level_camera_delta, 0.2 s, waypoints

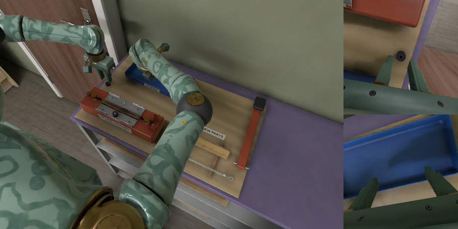R -47 663 594, 19 93 31, 86 -1 -51, 90. L -278 682 611, 0 100 -1, -89 0 45, 30. Base. Camera 739, 1 85 53, 100 -1 0

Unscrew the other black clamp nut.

R484489481500520508500 L500500500 B500500500
